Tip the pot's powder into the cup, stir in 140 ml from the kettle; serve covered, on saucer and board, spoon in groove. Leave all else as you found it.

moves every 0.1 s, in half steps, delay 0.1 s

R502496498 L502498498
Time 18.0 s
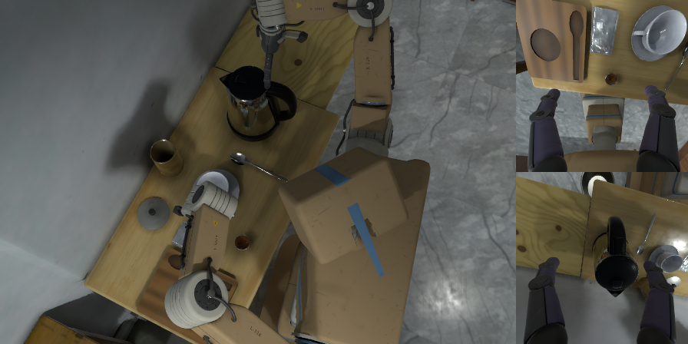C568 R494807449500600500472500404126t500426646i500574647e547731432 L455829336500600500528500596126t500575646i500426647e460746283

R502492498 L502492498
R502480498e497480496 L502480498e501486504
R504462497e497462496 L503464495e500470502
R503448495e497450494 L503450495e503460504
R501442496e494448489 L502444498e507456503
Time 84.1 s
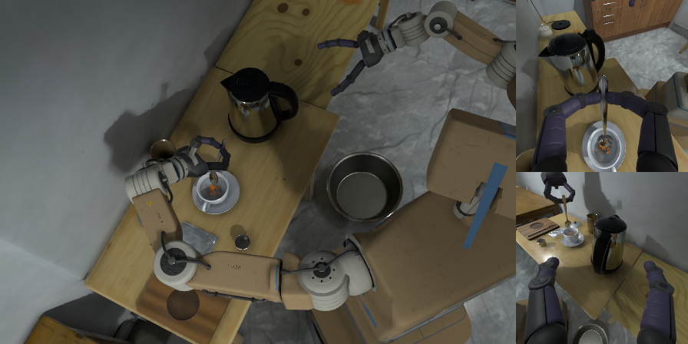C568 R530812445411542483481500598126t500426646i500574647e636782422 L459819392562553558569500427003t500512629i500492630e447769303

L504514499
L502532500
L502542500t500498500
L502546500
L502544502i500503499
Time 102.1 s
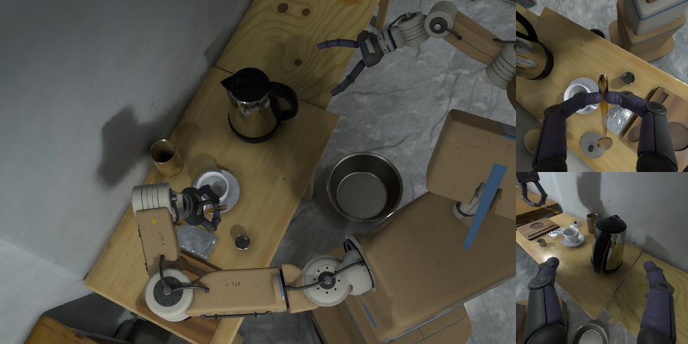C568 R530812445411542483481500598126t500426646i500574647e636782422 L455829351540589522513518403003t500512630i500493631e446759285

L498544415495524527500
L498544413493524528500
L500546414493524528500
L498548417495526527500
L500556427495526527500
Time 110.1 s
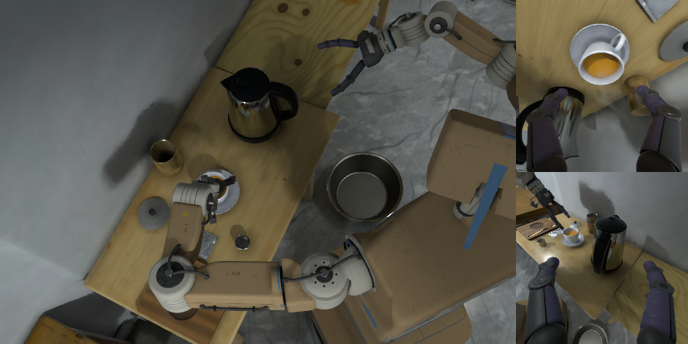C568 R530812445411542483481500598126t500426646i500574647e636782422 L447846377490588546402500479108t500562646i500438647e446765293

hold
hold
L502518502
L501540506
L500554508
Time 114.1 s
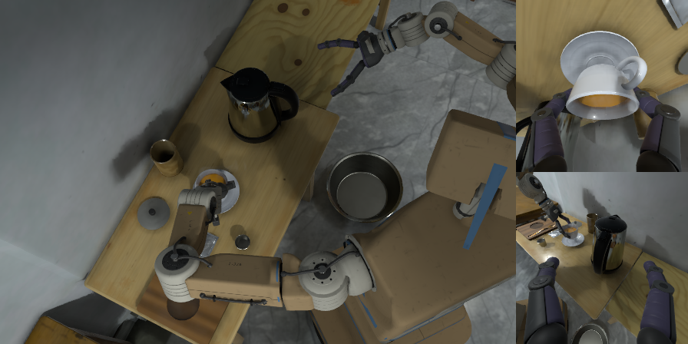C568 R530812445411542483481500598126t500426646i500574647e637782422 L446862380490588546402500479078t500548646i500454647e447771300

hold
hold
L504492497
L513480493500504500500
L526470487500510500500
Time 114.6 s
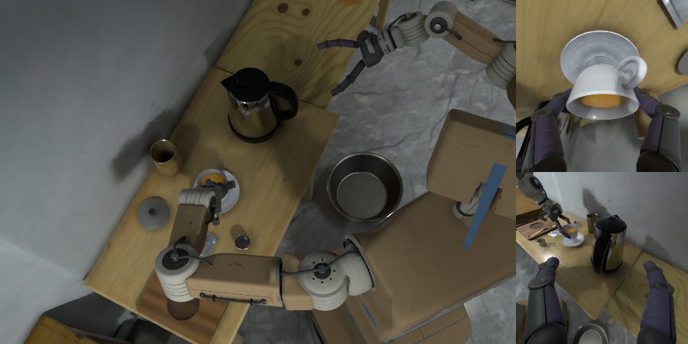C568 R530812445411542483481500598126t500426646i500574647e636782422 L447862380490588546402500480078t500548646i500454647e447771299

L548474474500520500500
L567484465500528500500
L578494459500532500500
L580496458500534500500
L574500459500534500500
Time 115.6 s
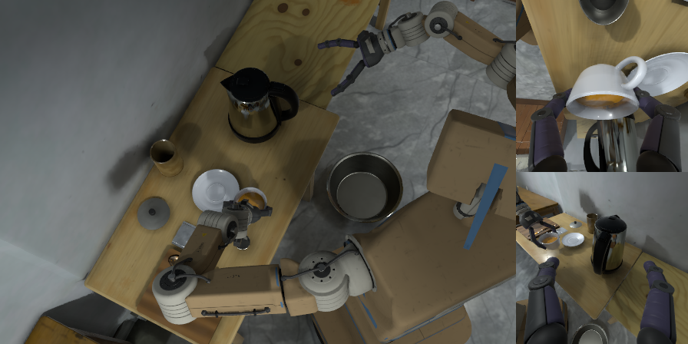C568 R530812445411542483481500598126t500426646i500574647e636782422 L474863365509588546402500521078t500548646i500454647e447772290

L502520498
L502512500
L502504500
hold
hold
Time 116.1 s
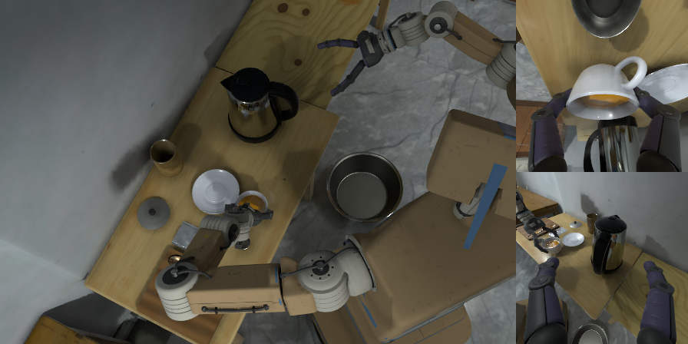C568 R530812445411542483481500598126t500426646i500574647e636782422 L474869365509588546402500521078t500548646i500454647e447775291

hold
L502496500t500489501i500520498
Lt500503502i500504501
Lt500526497i500475498
Lt500540489i500457491
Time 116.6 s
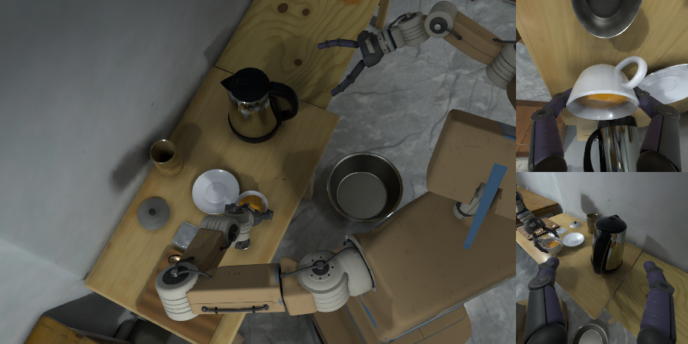C568 R530812445411542483481500598126t500426646i500574647e636782422 L474869365509588546402500521079t500550646i500454647e447775291

Lt500543481i500453485
Lt500529483i500467484
Li500481488
Li500490493
hold
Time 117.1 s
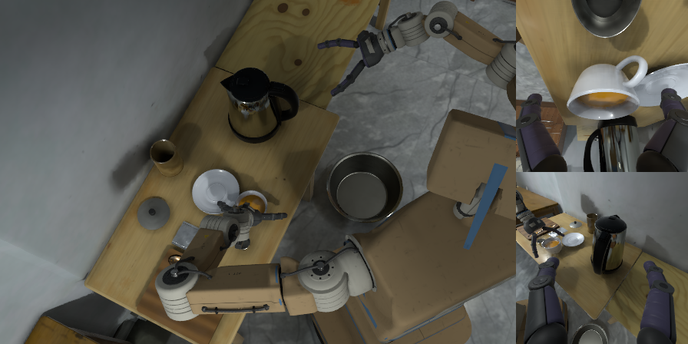C568 R530812445411542483481500598126t500426646i500574647e636782422 L474869365509588546402500521126t500595633i500402632e447775291

hold
hold
hold
L504478497t500496503i500504502
L503456495t500488510i500513508
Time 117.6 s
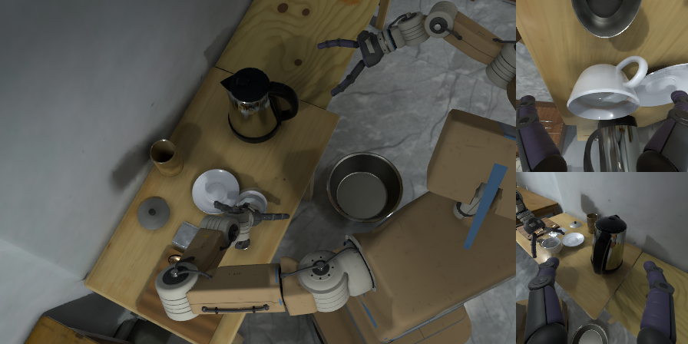C568 R530812445411542483481500598126t500426646i500574647e636782422 L474869365509588546402500521126t500602626i500398629e447775291

L501436494t500488510
L497428494500498500500t500499501i500502501
L480428504498488498500t500496502i500508504
L463440517494478499500t500497502i500505503
L441468534490466500500t500492505i500513506e494478544
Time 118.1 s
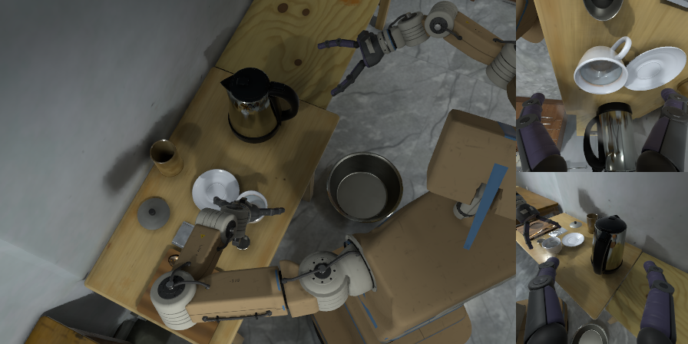C568 R531812445411542483481500598126t500426646i500574647e636782422 L471852365507589546401500515126t500591635i500411637e446767287

L427494545487456498500t500490506i500517508
L422506550485452499500t500489505i500518507
L427508545486454501500t500502499i500496499
L442504538490462502500t500508496i500486494
L458502526494472501500
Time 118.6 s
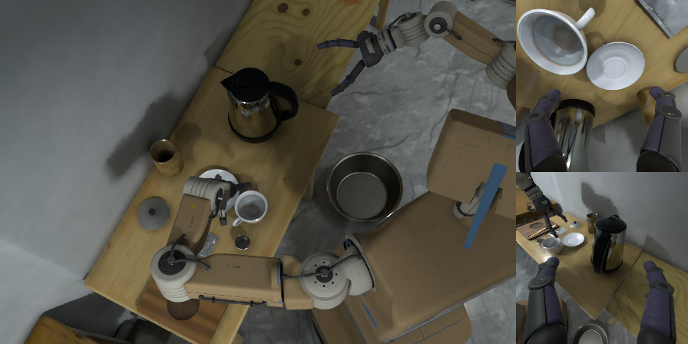C568 R530813445411542483481500598126t500426646i500574647e636782422 L454852375494593536402502480126t500580641i500427644e446766300

L478500512
L494498503498494502500
hold
hold
L502518502t500499501i500501501
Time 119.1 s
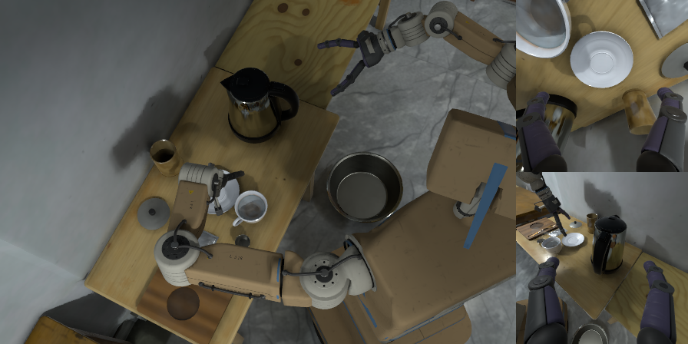C568 R530812445411542483481500598126t500426646i500574647e636782422 L448853379489594532406500467126t500589637i500413638e447766306

L501542504t500496502i500506503
L501558504t500499500i500501500
L499560504t500500501
L501558506t500501500i500497499
L501552504
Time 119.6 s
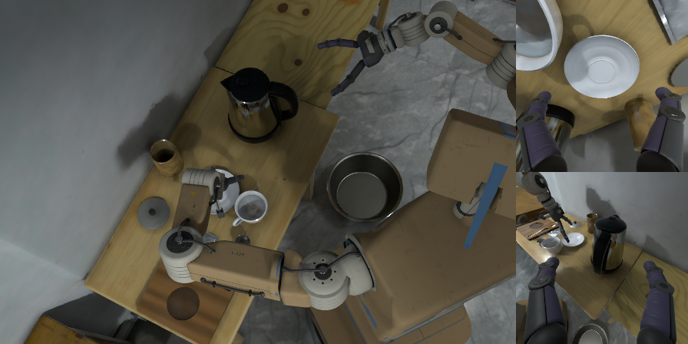C568 R530812445411542483481500598126t500426646i500574647e636782422 L447866380489594532406500467126t500588638i500414639e449773311

L501542504
L500534502
L502518500500502502500
hold
hold
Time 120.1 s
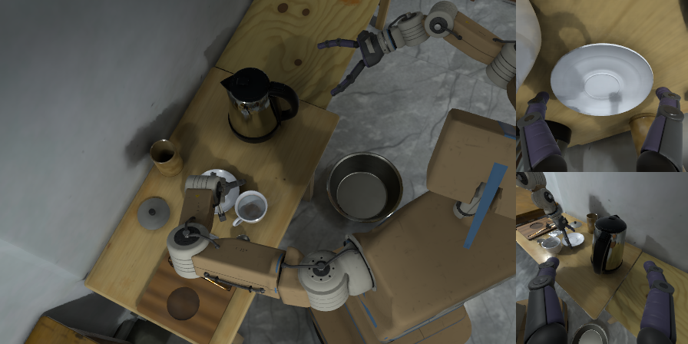C568 R530812445411542483481500598126t500426646i500574647e636782422 L447875381489594532405499468126t500587638i500413639e450778313

hold
Lt500495504i500507504
hold
Lt500494504i500506504
Lt500494503i500505503
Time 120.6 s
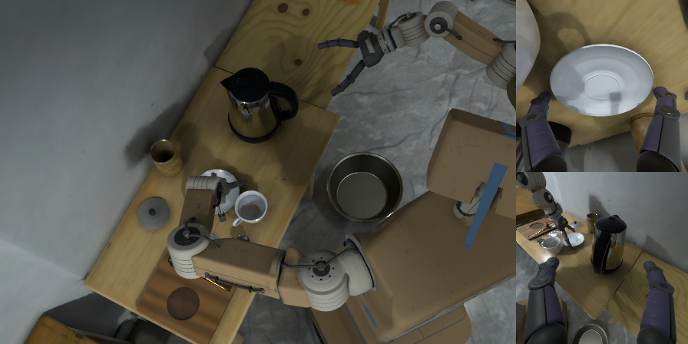C568 R530812445411542483481500598126t500426646i500574647e636782422 L447875381488594532405499468126t500584641i500417641e450778313

Lt500495503i500504503
Lt500496502i500505503
Lt500497502i500505503
Lt500500499i500504501
Lt500497501i500509503
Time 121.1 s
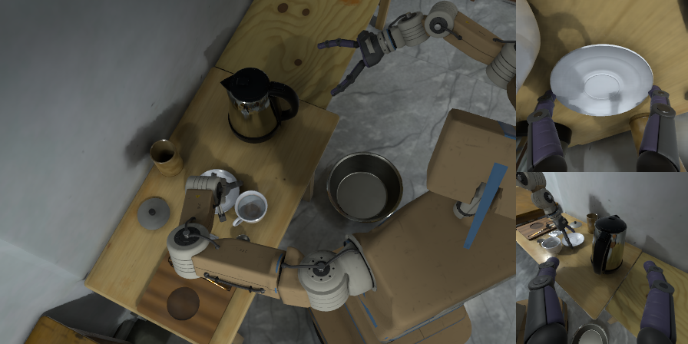C568 R530812445411542483481500598126t500426646i500574647e636782422 L447875381488594532405499468126t500578644i500422645e450778313

Lt500495501i500510503
L502490500t500493503i500510504
L502480500
L502472500502500500500
L502468500i500509503e496482501
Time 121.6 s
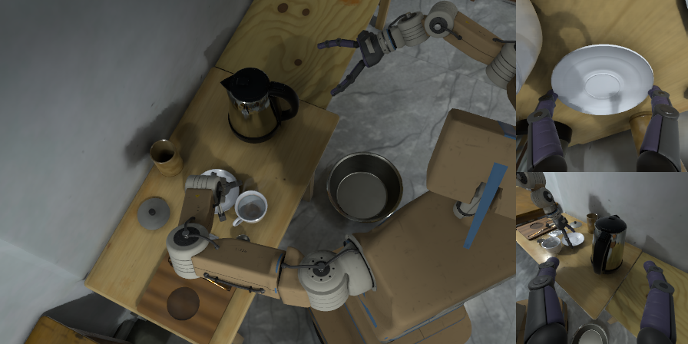C568 R530812445411542483481500598126t500426646i500574647e636782422 L447874381488594532405499468126t500578644i500424645e450777313

L502474500
L504484499
hold
hold
hold
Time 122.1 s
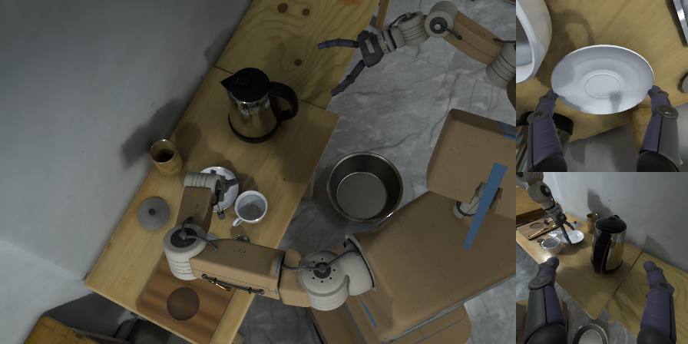C568 R530812445411542483481500598126t500426646i500574647e636782422 L447869381489594533405500468126t500578644i500424645e449774311

L502474500
L501452494
L497448472
L490456449500500498500
L484474428
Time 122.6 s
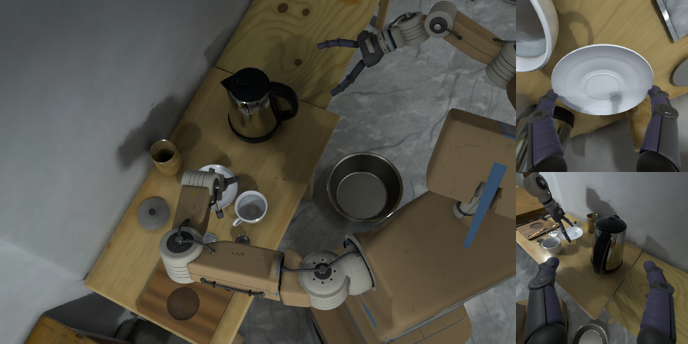C568 R530812445411542483481500598126t500426646i500574647e636782422 L446862379488594533405500468126t500578644i500424645e448770307

L482488416t500493503i500507503
L483496412
L483496410
L481496412
L481498412t500495502i500510504
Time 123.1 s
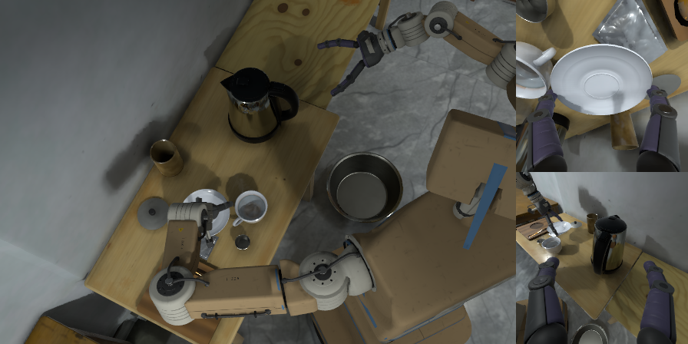C568 R530812445411542483481500598126t500426646i500574647e636782422 L441859358489594533405501468126t500577645i500423645e446767286

L483498410
L482496408
L480496408
L481496410500502500500
L481496410e531488441
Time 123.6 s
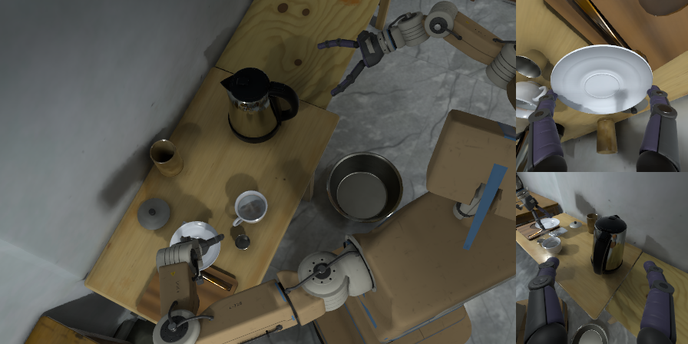C568 R530812445411542483481500598126t500426646i500574647e636782422 L435859334489594533405501468126t500577645i500423646e452764265

L481496410e531492441
L483496412e533492449
L483498412e532492455
L482504416t500494502i500508503
L486514425
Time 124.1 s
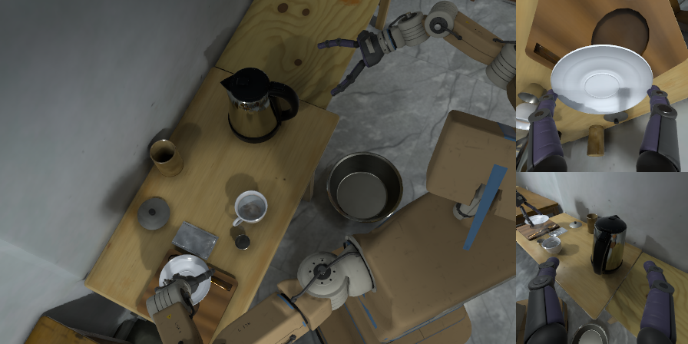C568 R530812445411542483481500598126t500426646i500574647e636782422 L430860310490594533405501469126t500577645i500424646e461761249

L491528451
L496534480
L501522494
L504504497498500502500
hold
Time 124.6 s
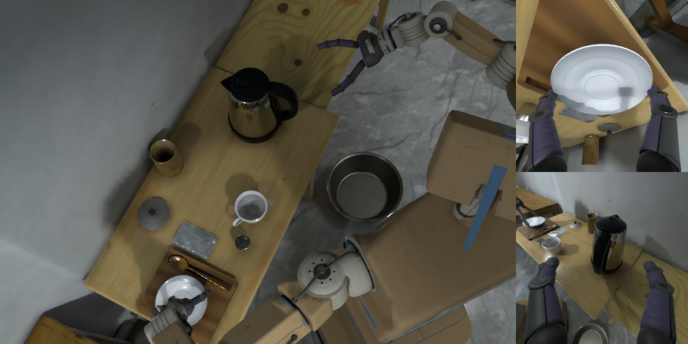C568 R530812445411542483481500598126t500426646i500574647e636782422 L427867299490594533405501469126t500577645i500423646e462761247

hold
L502496500
hold
L502496502
L502496502
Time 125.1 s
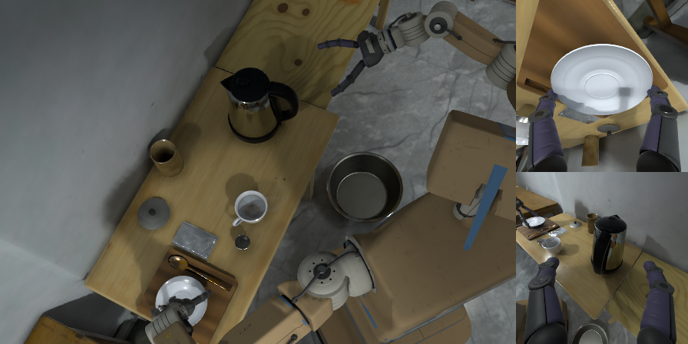C568 R530812445411542483481500598126t500426646i500574647e636782422 L427867299489594532405500469126t500577645i500423646e462761247

L502496502
hold
hold
L502506500
L502514500
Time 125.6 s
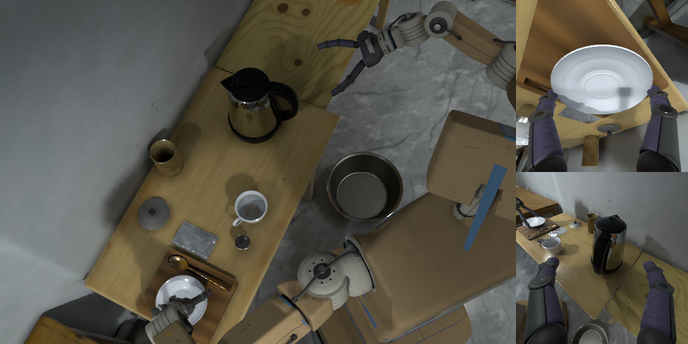C568 R530812445411542483481500598126t500426646i500574647e636782422 L427867300489594532405500469126t500577645i500423646e462761248

L502516498
L502516498
L502512500
L502508500
hold
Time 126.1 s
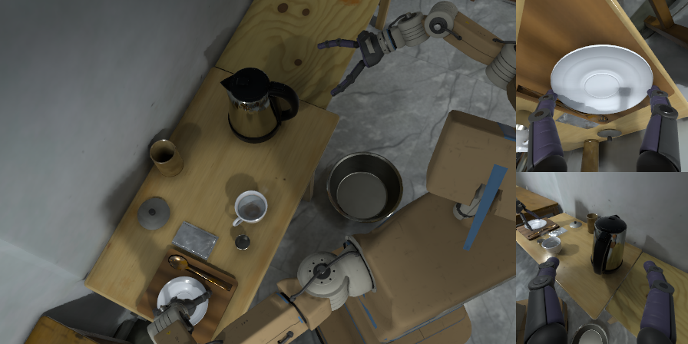C568 R530812445411542483481500598126t500426646i500574647e636782422 L427872300489594532405500469126t500577645i500423646e459763251

L504498497
hold
hold
Lt500495502i500506502
Lt500498501i500502501
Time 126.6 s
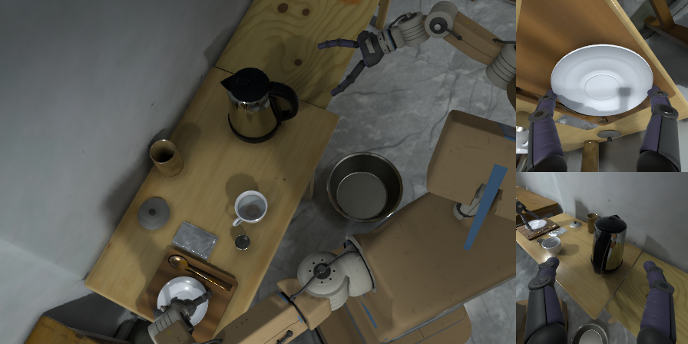C568 R530812445411542483481500598126t500426646i500574647e636782422 L427872300489594533405500469126t500577645i500423645e459763251

Lt500501499i500499499
L502494500t500503498i500497498
L504472499t500505497i500495497
L504446497t500510493i500490493
L506422497502502500500t500508495i500492495
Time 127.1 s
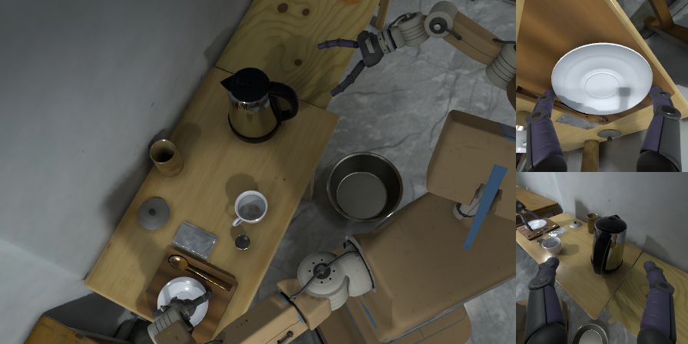C568 R530812445411542483481500598126t500426646i500574647e636782422 L427871300489594532405500469126t500581643i500420644e460762250

L509412504t500504497e530480466
L526422530502508500500e520486478
L546444558504516499500e502498500
L560466578504520499500
L566480589506522499500
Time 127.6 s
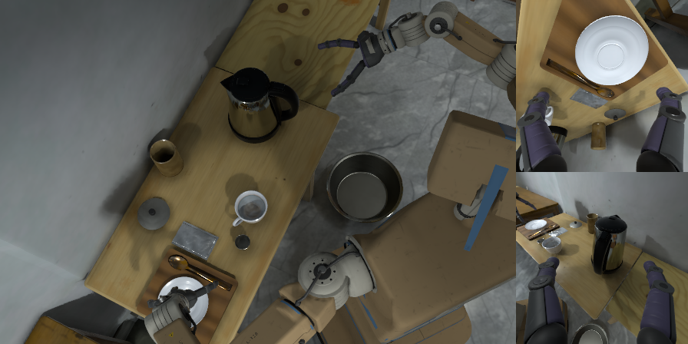C568 R531813445411542483481500598126t500426646i500574647e636782422 L434851308492593535403500477126t500588638i500413639e465758243

L569490593506522499500
L569490593508522498500
L569490593508522500500
L568490591506522501500
L568490589506522499500
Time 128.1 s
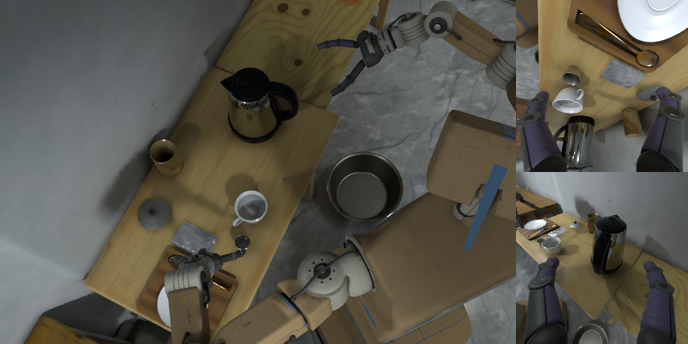C568 R530812445411542483481500598126t500426646i500574647e636782422 L452849332499591541400501496126t500588638i500413639e456761256

L568488591508522498500
L569488593508522500500
L566490587506522501500
L554490571506518501500
L543492553504514501500e486508564
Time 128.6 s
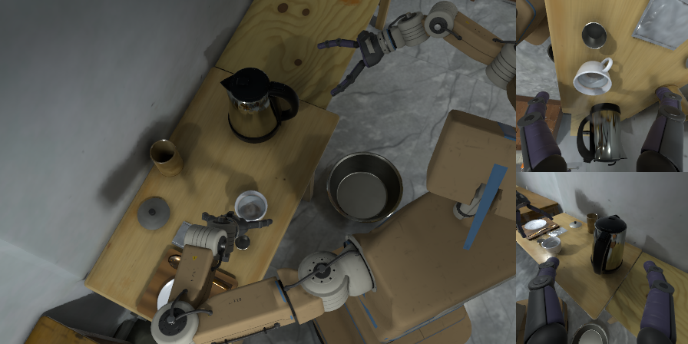C568 R530812445411542483481500598126t500426646i500574647e636782422 L468847354507589545401501515126t500588638i500413639e449765273

L524494528e491500536
L508496509
hold
hold
hold
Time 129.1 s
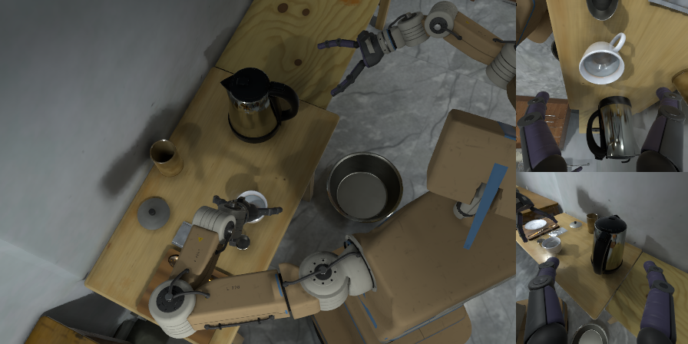C568 R530812445411542483481500598126t500426646i500574647e636782422 L473847362510588546402500521126t500588638i500413639e447766281

hold
L504496497
hold
hold
hold
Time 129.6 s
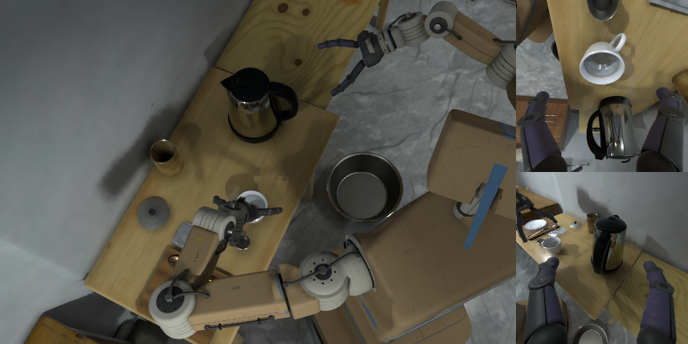C568 R530812445411542483481500598126t500426646i500574647e636782422 L474847361510588546402500521126t500588638i500413639e447766281

L502518502t500489507i500514508
L503540506
L504556509t500489507i500513507
L504560509t500492503i500512502
L505560507t500493502i500511501
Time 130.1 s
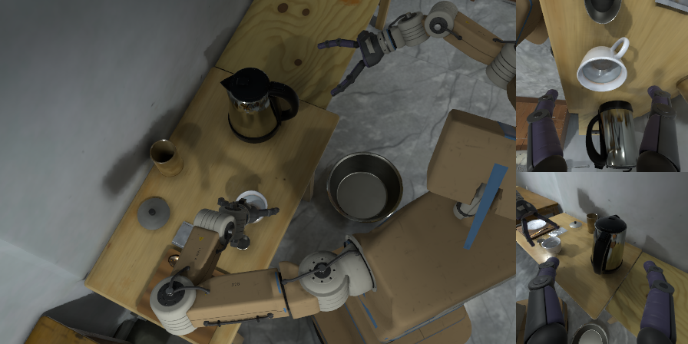C568 R530812445411542483481500598126t500426646i500574647e636782422 L474854363510588546402500521126t500577645i500425646e447769284

L505554507t500494500i500506500
L503542507t500494500i500504500
L503532504t500497500i500503500
L504516501t500497500
Lt500497500
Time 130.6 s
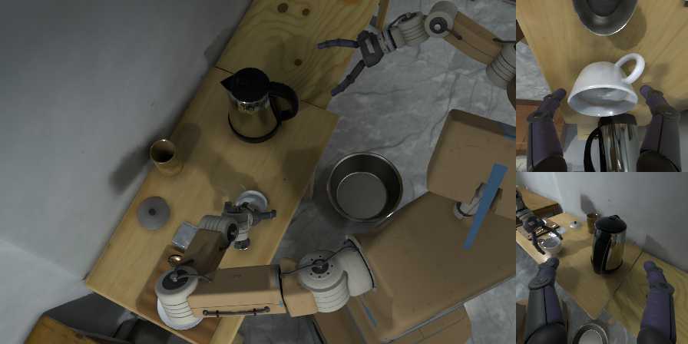C568 R530812445411542483481500598126t500426646i500574647e636782422 L474869365510588546402500521113t500566646i500437647e447776290

L502496500t500497500
Lt500496501i500509501
Lt500497500i500504500
Lt500497499i500503499
Lt500497499i500503499
